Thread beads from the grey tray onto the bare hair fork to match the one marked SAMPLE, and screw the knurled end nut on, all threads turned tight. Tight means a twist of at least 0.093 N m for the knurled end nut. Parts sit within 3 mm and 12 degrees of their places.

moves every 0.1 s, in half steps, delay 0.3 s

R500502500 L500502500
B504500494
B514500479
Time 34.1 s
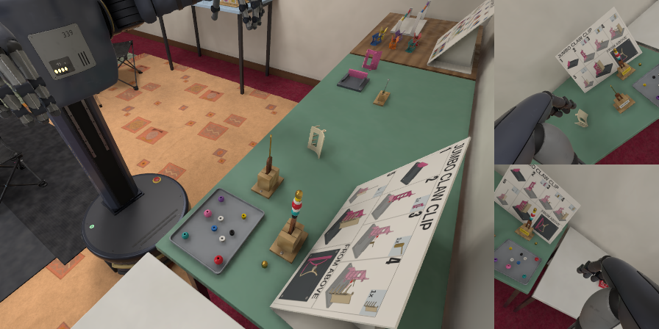C545 R419546336500600500578500437096t515488623i521606624m504606625r487607622l472604602e334527312 L491544423500600500422500563096t515512623i521394624m504394625r487393622l472396602e479537508

R501504497 B526499461
L504506488 B534498447
R501508487 B537498444
B534498450
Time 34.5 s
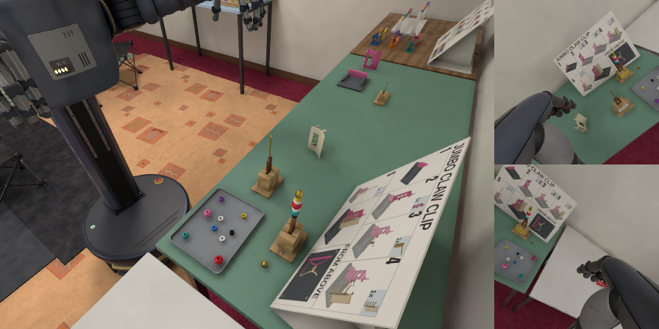C545 R416545330500600500574500433096t515488623i521606624m504606625r487607622l472604602e331527310 L494544413500600499426501567096t515512623i521394624m504394625r487393622l472396602e486537497

B525499464
R498496510 B511500483
R501498510 L498498513
R500498511
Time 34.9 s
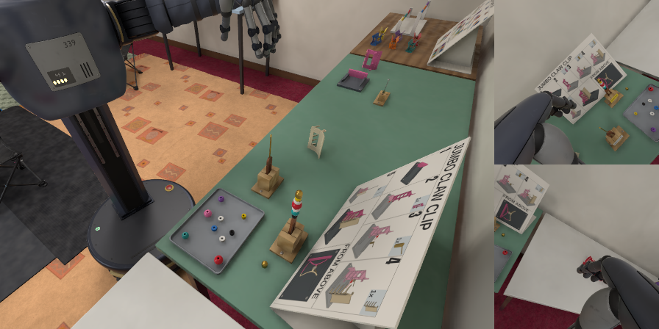C545 R409546310500600501563501423096t515488623i521606624m504606625r487607622l472604602e321527305 L498545380500600501437499577096t515512623i521394624m504394625r487393622l472396602e503537467

hold
hold
hold
hold
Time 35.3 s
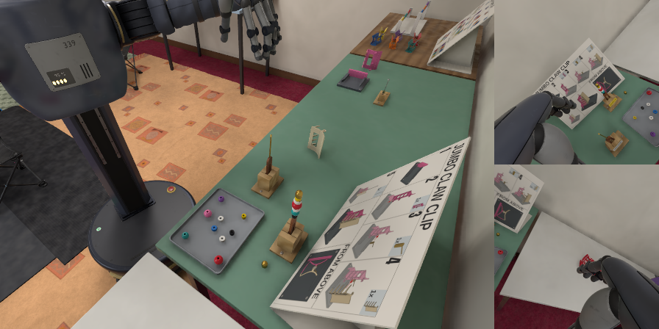C545 R409545312500600500563500422096t515488623i521606624m504606625r487607622l472604602e321527305 L498544382500600500437500578096t515512623i521394624m504394625r487393622l472396602e503537467

R500500503
hold
hold
hold
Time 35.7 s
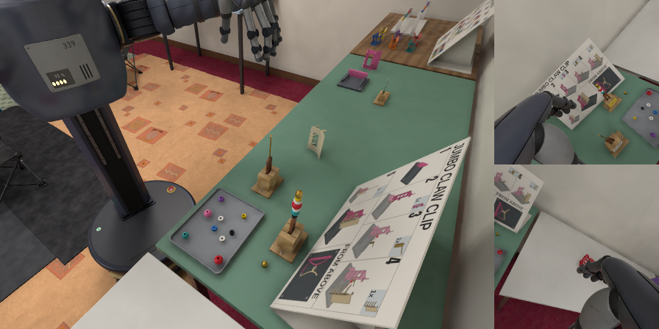C545 R409546311500600500563500422096t515488623i521606624m504606625r487607622l472604602e321527305 L498544381500600500437500578096t515512623i521394624m504394625r487393622l472396602e503537467

hold
Li498500500m500512501r500507501l500501500
Li496500500m500543488r500533498l502518507
Li495500500m501559464r501562474l505549500
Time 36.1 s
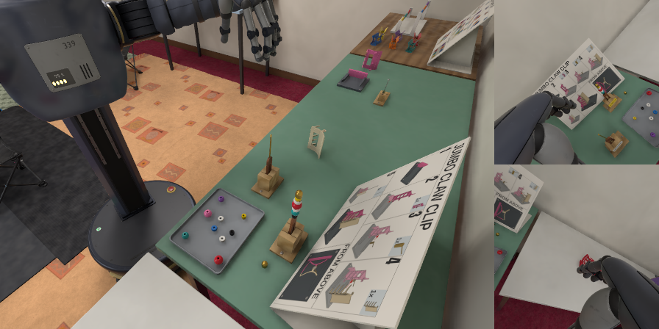C545 R409546311500600500563500422096t515488623i521606624m504606625r487607622l472604602e321527305 L498544381500600500437500578096t515512623i521394624m504394625r487393622l472396602e503537467

Lm502546454r502556453l507563475
Li498500500m502521464r500532450l505545455
Lm501505484l502517458
Lm501502493r501501488l500501478
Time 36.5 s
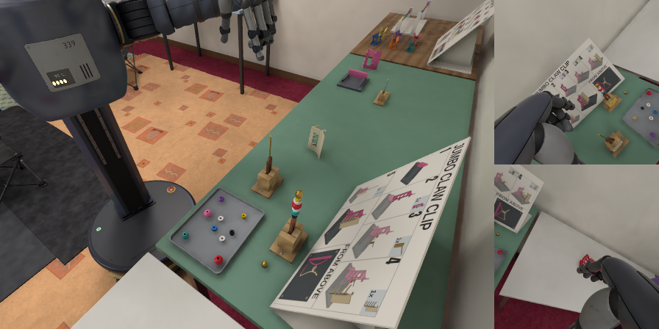C545 R409546311500600500563500422096t515488623i521606624m504606625r487607622l472604602e321527305 L498544381500600500437500578074t515512623i516395624m505452594r489452599l477444603e503537467

Lm500501495r501500495l501500496
R492502494 L499510493500502500500t500493501i500507501l501500497
R477502481 L497528479500506500500t500488501i500511501
R456502464 L493550460500510500500t500487501i500512501
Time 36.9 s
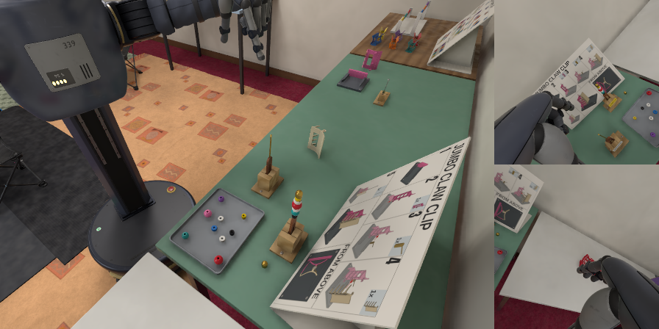C545 R409546311500600500563500422096t515488623i521606624m504606625r487607622l472604602e321527305 L498544381500600500437500578072t515512623i516395624m506457576r490460568l478461562e503537467

R437502449 L490570442500516500500t500489498i499513493
R427504442 L489584429500522500500t500489492i500514487
R427504442 L490588427500528500500t500486483i500513483
R440502452 L491588429500530500500i501510488
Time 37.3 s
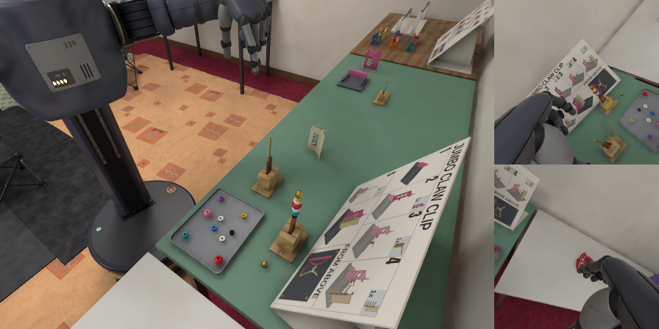C545 R400546304500600500563500422096t515488623i521606624m504606625r487607622l472604602e312531306 L497553373500600500443500582050t515498624i515409624m506457574r490460566l479461560e504541463

R459502467 L490588430497532500500t501489489i502510494e504530463
R475502479 L490588430497532500500t501490496i501510499e502528458
L491588429499534499500t501490499i500505500e500528453
L491592432500534500500t501492499i500505500
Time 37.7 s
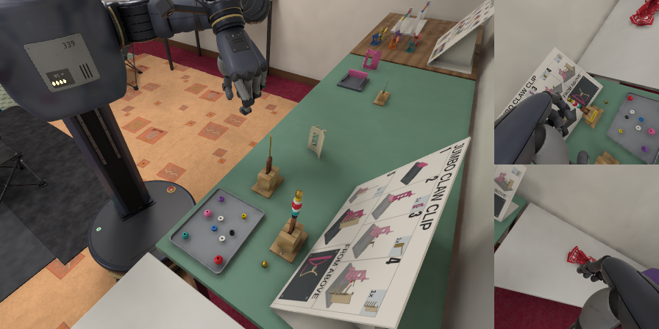C545 R388546294500600500563500422096t515488623i521606624m504606625r487607622l472604602e301536309 L494571358500600501462499592028t516484608i516425608m506457574r490460566l479461560e505548455

L493594436499532501500t499502499i500502499
L492600445497530500500t500497498i501509497m500500498r500500498l500500498
L493602452497528500500t500501500i500502500m500499500r500501500l500501500
L495606459497526500500t501498501r500500501l500500501
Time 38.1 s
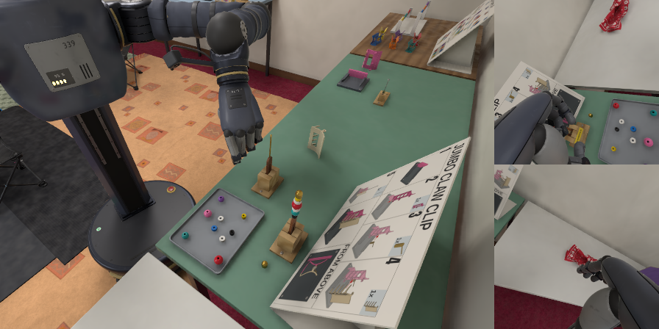C545 R386546292500600500563500422096t515488623i521606624m504606625r487607622l472604602e300537310 L493590343500600501485499599014t517474606i517433607m506457574r490460566l479461560e505555445

L496610469500522500500t501499501i500499501r500500501l500500501e490542471
L497608479500514500500t501492498i502508497m500500499r500499499l500499499e489540480
L498602486t500498500i500500501m500500501r500499500l501500500e489540485
L499588493i499498501r500500501e490534493
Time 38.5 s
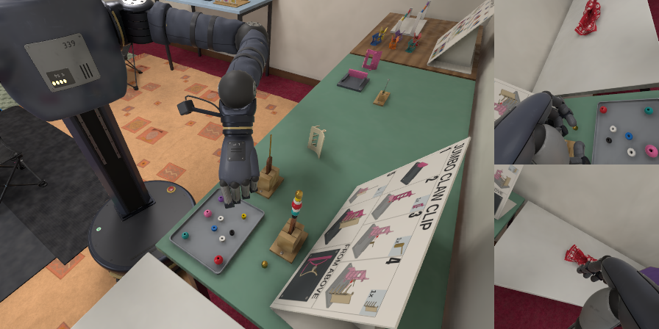C545 R386546292500600500563500422096t515488623i521606624m504606625r487607622l472604602e300537310 L491613334500600501504499600013t517474606i518435607m506456574r490460566l479461560e503566437

L501566499499500499500l500500501
L500540500
L500518500
hold
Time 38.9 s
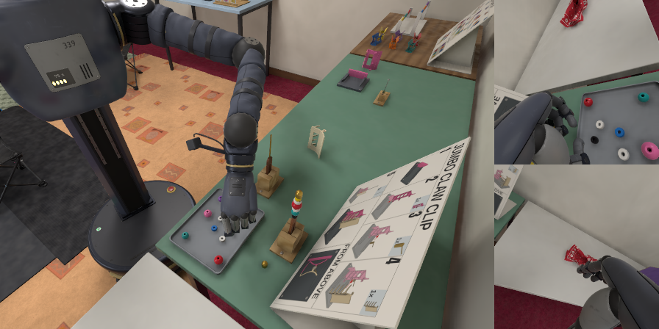C545 R386546293500600500563500422096t515488623i521606624m504606625r487607622l472604602e300537310 L491631332500600501507499600010t517471606i517435608m506456574r490460566l479461560e501574435

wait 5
R500504500
hold
hold
hold
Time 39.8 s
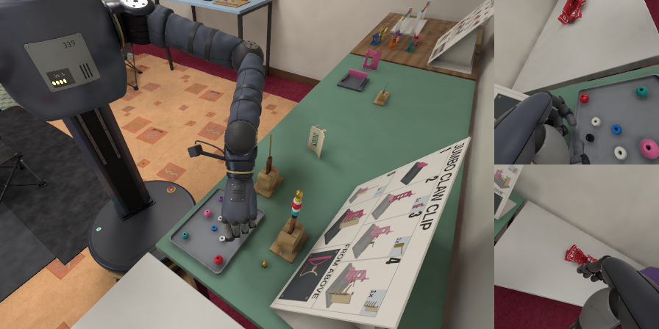C545 R386546292500600500563500422096t515488623i521606624m504606625r487607622l472604602e300537310 L491633332500600500507500600011t517472606i517435608m506456574r490460567l478461560e501575435

L499516501
L497528503
L497532503
L499526501
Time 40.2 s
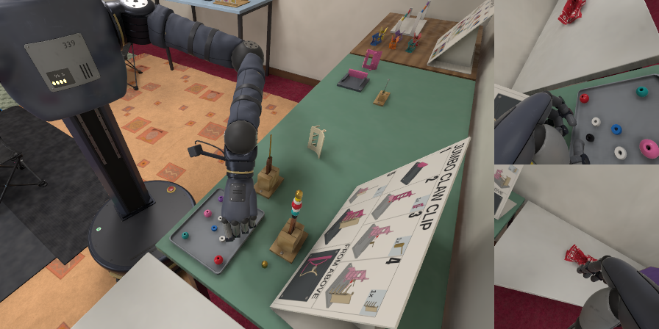C545 R386546292500600500563500422096t515488623i521606624m504606625r487607622l472604602e300537310 L491634332500600500507500600011t517472606i517435608m506456574r490460567l478461560e501575435

L499516501
hold
hold
hold
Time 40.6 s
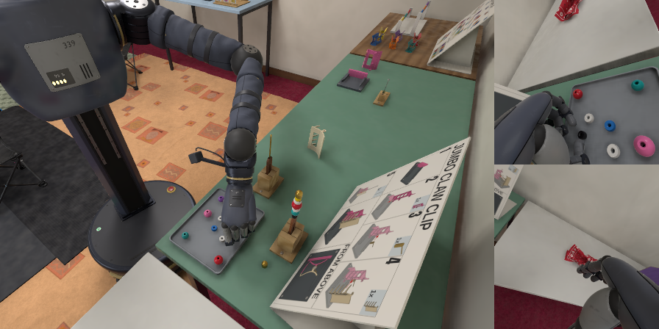C545 R386546292500600500563500422096t515488623i521606624m504606625r487607622l472604602e300537310 L490639333500600500507500600011t517472606i517435608m506456574r490460567l478461560e500577435

L501504501
L501506501
L500510500
L500510500
L500512500
L500512500
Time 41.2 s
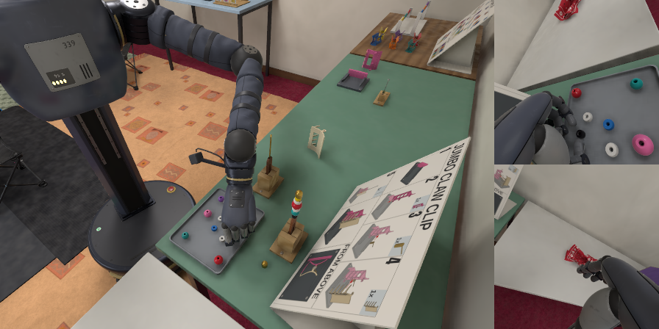C545 R386546292500600500563500422096t515488623i521606624m504606625r487607622l472604602e300537310 L491639333500600500507500600011t517472606i517435608m506456574r490460567l478461560e500578435

L499512499
L500510500
L500510500
L499512501
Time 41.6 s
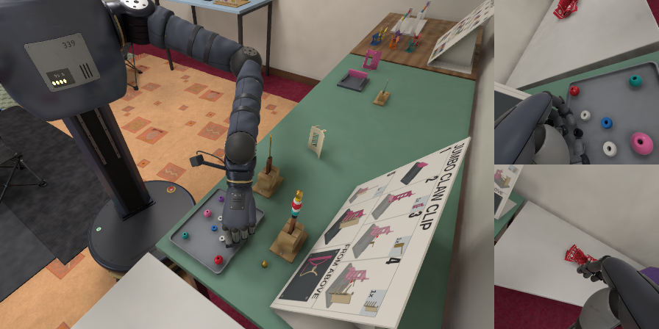C545 R386546292500600500563500422096t515488623i521606624m504606625r487607622l472604602e300537310 L491641333500600500507500600011t517472606i517435608m506456574r490460567l478461560e499579435

L500502500
hold
L500502500
hold
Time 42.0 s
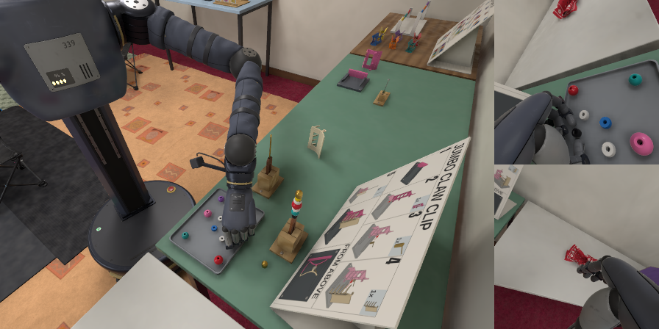C545 R386546293500600500563500422096t515488623i521606624m504606625r487607622l472604602e300537310 L491642333500600500507500600011t517472606i518435607m506456574r490460567l478461560e499579434

hold
hold
Lt500497500i500503500
Lt500495500i500505500
hold
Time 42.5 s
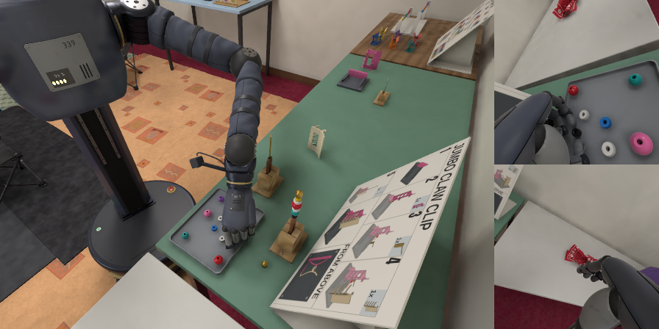C545 R386546292500600500563500422096t515488623i521606624m504606625r487607622l472604602e300537310 L491642333500600500507500600011t517472606i517435608m506456574r490460567l478461560e499579435

Li500505500
Li500505500
Lt500499500
Lt500498500i500505500
Lt500500499i500501499m500500499r500500499l500500499
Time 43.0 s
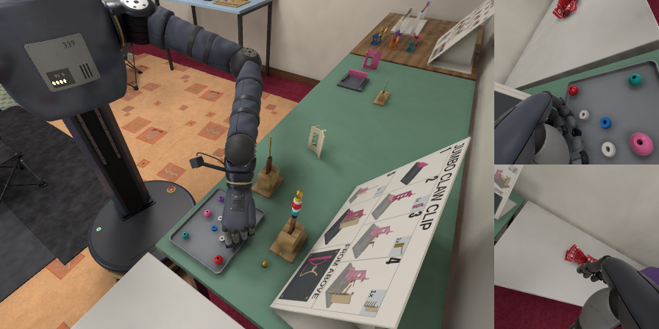C545 R386546292500600500563500422096t515488623i521606624m504606625r487607622l472604602e300537310 L491642333500600500507500600004t517467606i518440608m506456574r490460567l478461560e499579435

Lt501498498i501503498m500500497r500500497l501500497
Lt501497497i501503497
L501500501t501495498i501505498m500500497r500500497
L501480501t500496499m500500497r500500497l501500497
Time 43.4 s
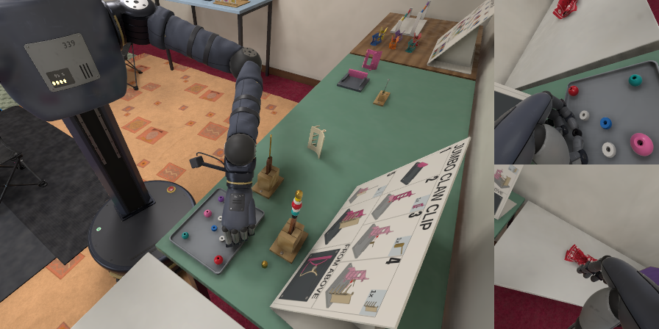C545 R386546292500600500563500422096t515488623i521606624m504606625r487607622l472604602e300537310 L490642333500600500507500600003t517467607i518442608m506456574r490460566l478461560e499579435

L501456501m500500497r500500497
L503426506499490501500m500500497r500500497
L508406514499480501500m500500497r500500497l500500498
L513402523500472500500m500500497l500500498
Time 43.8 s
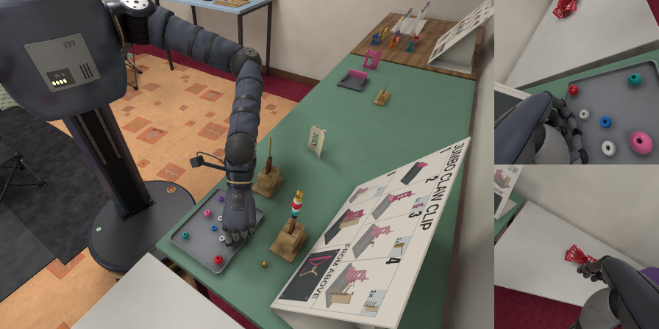C545 R387546292500600500563500422096t515488623i521606624m504606625r487607622l472604602e300537310 L491639333500600500507500600001t518466606i519443607m506456570r490460562l479461556e500577435

L519408532501466501500m500500497r500499497l500500498e516450532
L523416536500464503500
L525424539500462503500m500500497l500499499
L525432542501462501500
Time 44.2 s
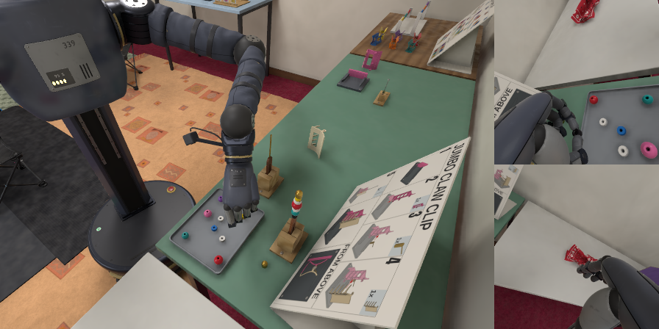C545 R386546292500600500563500422096t515488623i521606624m504606625r487607622l472604602e300537310 L493620337500600500491500600001t518466606i519443608m506456566r491460559l479461553e503569441

L527434543501464501500m500499498r499499499l500499499
L529436549500464503500
L533440556499464501500
L540450569500464500500r500499499l500499499
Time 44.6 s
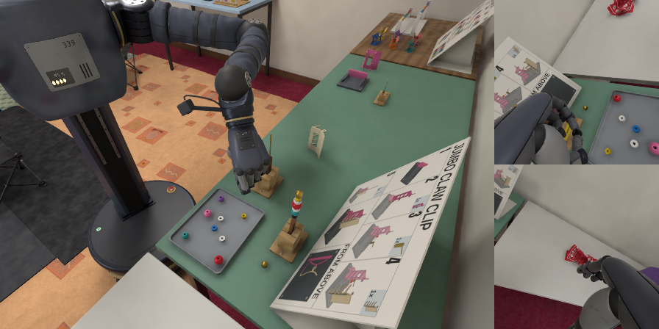C545 R386546292500600500563500422096t515488623i521606624m504606625r487607622l472604602e300537310 L498603345498600499464500593001t518466606i519443608m506456563r491459557l479460552e505562449

L546464580501466501500e499472566
L549480583501474501500
L548494578501484501500
L536502562
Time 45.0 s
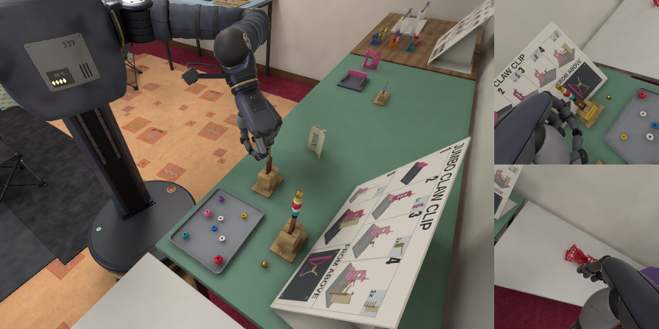C545 R386546292500600500563500422096t515488623i521606624m504606625r487607622l472604602e300537310 L506591359498600497440501580002t518466606i519443608m506455562r490458556l478459551e505557461

L525504542
L513504520
hold
hold
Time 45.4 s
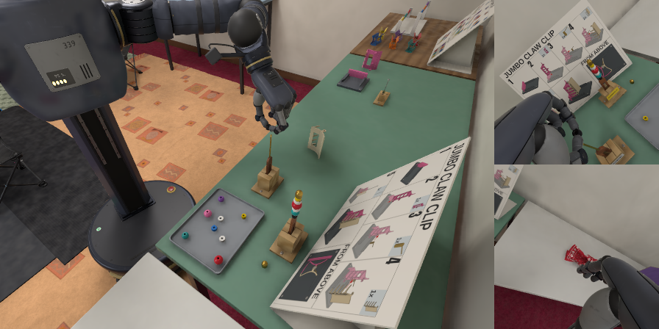C545 R387546293500600500563500422096t515488623i521606624m504606625r487607622l472604602e300537310 L514589374497600497432500574002t518466606i519443608m506455562r490458556l478458551e503556474

hold
hold
hold
hold
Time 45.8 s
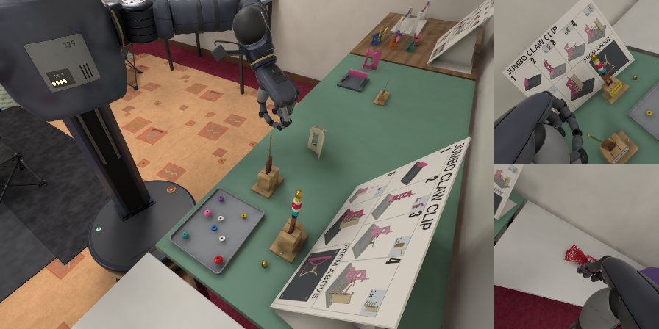C545 R386546292500600500563500422096t515488623i521606624m504606625r487607622l472604602e300537310 L516589375497600498433500574002t518466606i519443608m506455562r490458556l478458551e503556475

L500504500
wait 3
L499518499
L499532493
L499534493
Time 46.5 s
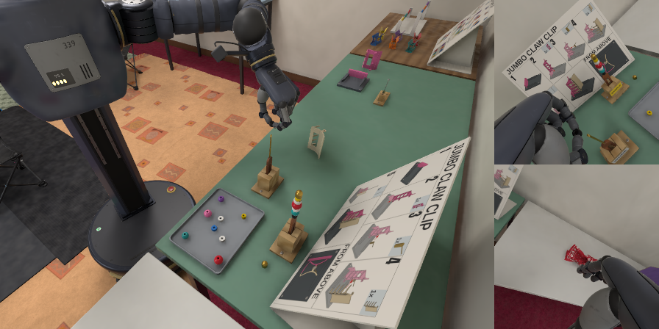C545 R386546292500600500563500422096t515488623i521606624m504606625r487607622l472604602e300537310 L516590375497600498433500574002t518466606i519443608m506455562r490458556l478458551e503556475

L499524496
L499520499
L499520501
L500532500
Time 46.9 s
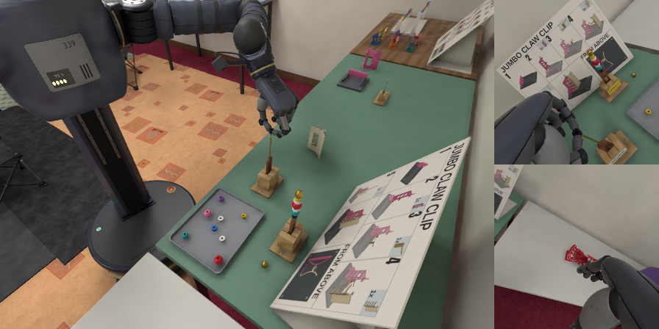C545 R387546292500600500563500422096t515488623i521606624m504606625r487607622l472604602e300537310 L515595374497600498433500574002t518466606i519443608m506455562r490458556l478458551e503557474

L500546500
L500558500
L500560500
L500554500
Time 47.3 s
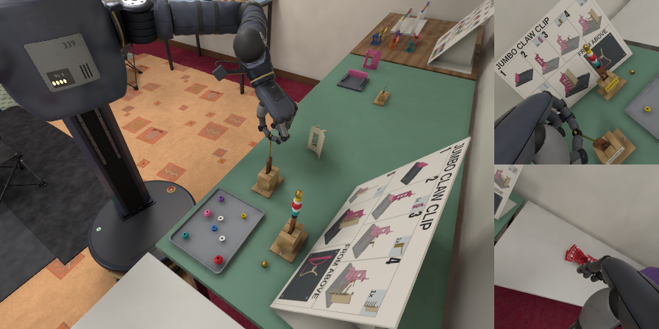C545 R386546292500600500563500422096t515488623i521606624m504606625r487607622l472604602e300537310 L515602374497600498433500574002t518466606i519443608m506455562r490458556l478458551e503559474

L500542500
L499524501
hold
hold
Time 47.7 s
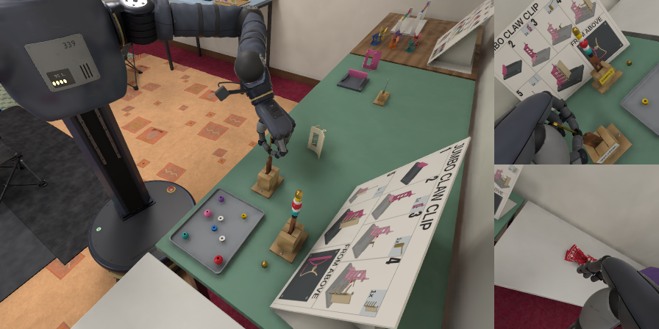C545 R386546292500600500563500422096t515488623i521606624m504606625r487607622l472604602e300537310 L515613374497600498433500574002t518466606i519443608m506455562r490458556l478458551e502563475

L500502500
Lr500499500
L500504500t500499500i500501500r500499500
L500506500t500501500i500499500r500501500
L500508500t500503500i500498500r500501500
L500502500t500504500i500497500
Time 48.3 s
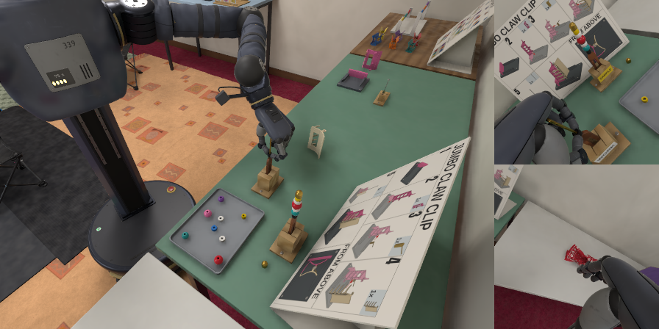C545 R386546292500600500563500422096t515488623i521606624m504606625r487607622l472604602e300537310 L515614374497600498433500574002t518466606i519443608m506455562r490457556l478458551e502563475

L500480500t500505501i500496499e501486499
L500452500t500506500i499491500m500501505r500500503l500501503e503474500
L500422500m500501506r500501503
L496404498m500500506r500501507l501502506
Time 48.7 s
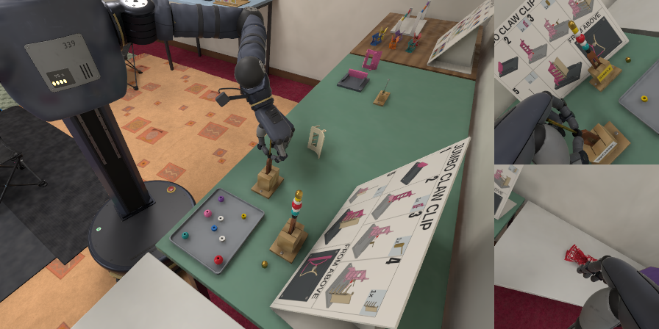C545 R386546292500600500563500422096t515488623i521606624m504606625r487607622l472604602e300537310 L515614374497600498433500574007t518469606i519440608m506455562r490458556l478459551e502562475

L485406490500502500500m500500506l500501503
L468424475500508500500m500500506
L444460454501514499500r500501503l500500502
L425496439501516499500r500500502
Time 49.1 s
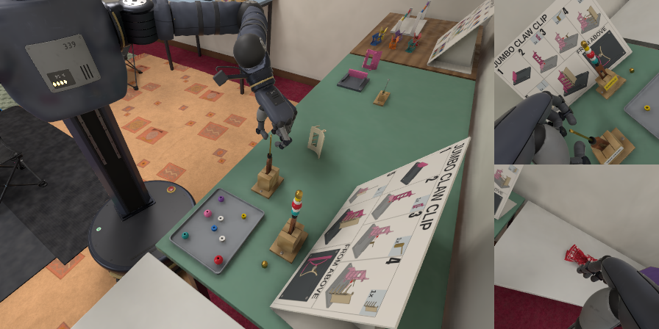C545 R386546292500600500563500422096t515488623i521606624m504606625r487607622l472604602e300537310 L515596374497600497433500574015t517474606i518432608m506456569r490459561l478460555e503557473

L415520432501520499500r500500502
L418532432501522499500l501500502
L420542435500522500500e501510428
L425552439500522500500e497514432
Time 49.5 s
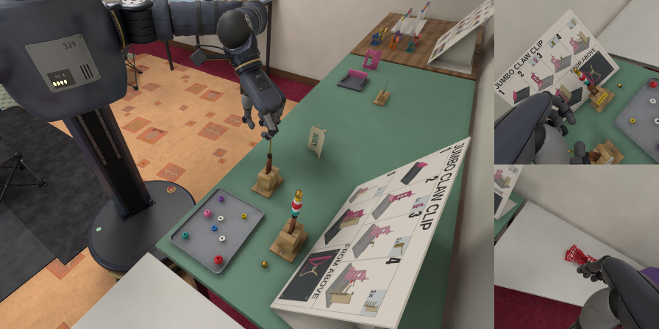C545 R386546292500600500563500422096t515488623i521606624m504606625r487607622l472604602e300537310 L502590363498600498440500580015t518474606i518432608m506456574r490460565l478461558e505557460

L424558442500524500500e493520430
L426564443500524497500
L429564443500522497500
L431566444499520499500
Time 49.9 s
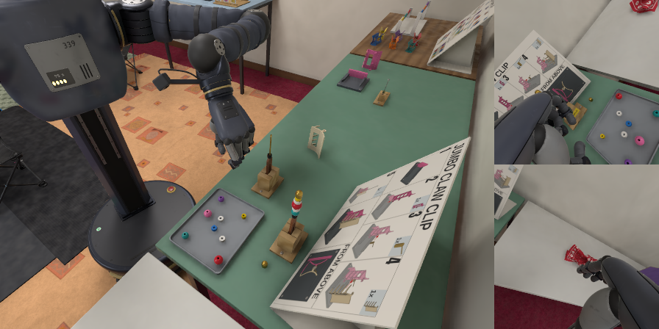C545 R386546293500600500563500422096t515488623i521606624m504606625r487607622l472604602e300537310 L485599350498600500455499589015t518474606i518432608m506456574r490460566l479461559e505561445

L437574449500518500500
L444582457500514500500
L459588467500510500500e479536462
L473588479e482536478
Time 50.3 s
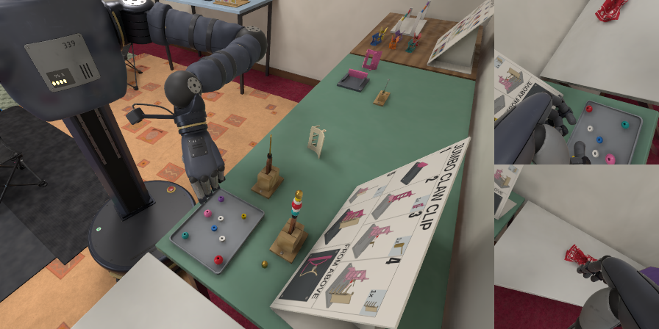C545 R386546292500600500563500422096t515488623i521606624m504606625r487607622l472604602e300537310 L470612337500600500470500595015t518474606i518432608m506456574r490459566l479461559e501569431

L486570491497502500500e488528490
L494548497
L500524500
hold
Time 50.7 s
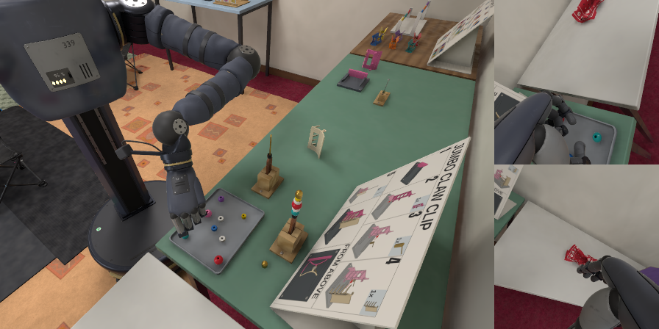C545 R386546292500600500563500422096t515488623i521606624m504606625r487607622l472604602e300537310 L462630331500600501476499597015t518474606i518432608m506456574r490459566l479461559e497577425

hold
hold
L500514500
L500526500
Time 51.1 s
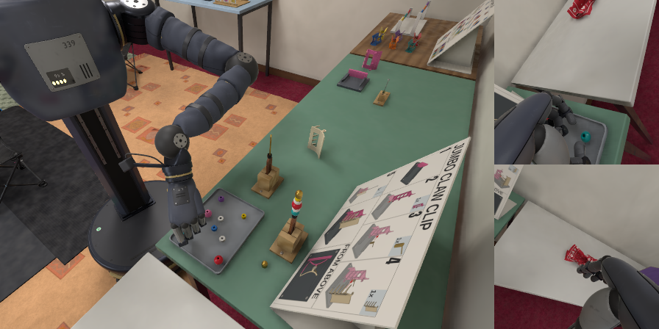C545 R386546292500600500563500422096t515488623i521606624m504606625r487607622l472604602e300537310 L462634331500600500476500597015t518474606i518432608m506456574r490459566l479461559e496579425

L500532500
L500526500
L500516500
hold
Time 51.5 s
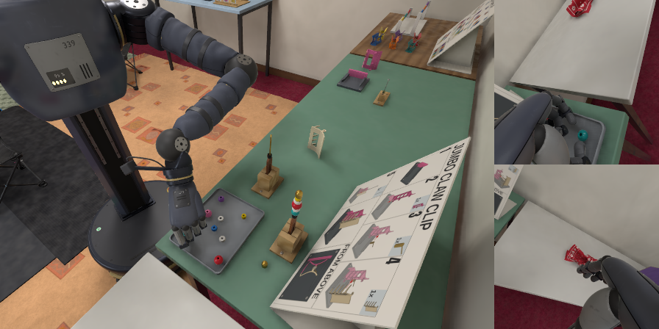C545 R386546292500600500563500422096t515488623i521606624m504606625r487607622l472604602e300537310 L462639331500600500476500597015t518474606i518432608m506456574r490459566l479461559e496581425

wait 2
Lt500495500i500505500
hold
Li500505500
Li501505500
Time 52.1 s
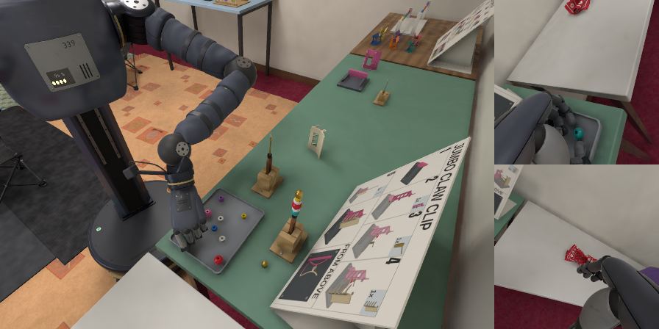C545 R386546292500600500563500422096t515488623i521606624m504606625r487607622l472604602e300537310 L462640331500600500476500597015t518474606i518432608m506456574r490459566l479461559e495582425

Lt500499500i501505500
Lt500498500i501505500
Lt500497500i500505500
Lt500496500i500505500
